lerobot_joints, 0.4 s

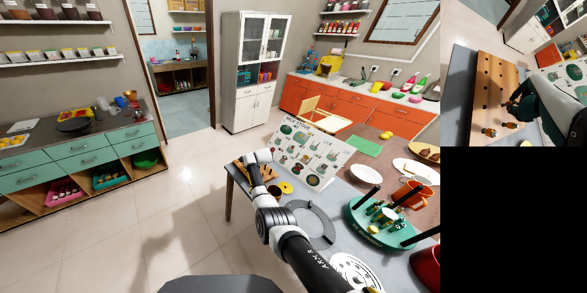R joints 44 -3 46 -18 -53 10, 670 -237 71, -1 -17 -98, 100 -9 1, 0, tips 15 36 124, 17 57 125, 6 44 70, -10 40 62, -21 40 56. Torso joints 413. Base. Head -1 39. Camera 82 -4 727, 77 -1 -64, -2 -100 0
{"j1.pos": 43.6, "j2.pos": -3.4, "j3.pos": 45.7, "j4.pos": -18.3, "j5.pos": -53.2, "j6.pos": 9.7, "grip.pos": 0, "thumb_x.pos": 15.2, "thumb_y.pos": 35.7, "thumb_z.pos": 124.0, "index_x.pos": 16.6, "index_y.pos": 57.4, "index_z.pos": 125.4, "middle_x.pos": 6.2, "middle_y.pos": 44.0, "middle_z.pos": 70.1, "ring_x.pos": -9.6, "ring_y.pos": 40.5, "ring_z.pos": 61.9, "little_x.pos": -20.7, "little_y.pos": 39.7, "little_z.pos": 55.7, "t1.pos": 413.3, "forward.pos": 0.0, "left.pos": 0.0, "turn_left.pos": 0.0, "pan.pos": -0.9, "tilt.pos": 39.0}

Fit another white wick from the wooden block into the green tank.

{"j1.pos": 43.4, "j2.pos": -3.8, "j3.pos": 54.1, "j4.pos": -18.5, "j5.pos": -61.6, "j6.pos": 8.9, "grip.pos": 0, "thumb_x.pos": 16.8, "thumb_y.pos": 46.5, "thumb_z.pos": 120.7, "index_x.pos": 18.0, "index_y.pos": 47.1, "index_z.pos": 122.0, "middle_x.pos": 6.3, "middle_y.pos": 44.1, "middle_z.pos": 65.8, "ring_x.pos": -9.6, "ring_y.pos": 40.9, "ring_z.pos": 57.8, "little_x.pos": -20.7, "little_y.pos": 39.8, "little_z.pos": 53.4, "t1.pos": 413.4, "forward.pos": -0.1, "left.pos": -0.1, "turn_left.pos": 0.0, "pan.pos": -0.9, "tilt.pos": 39.0}
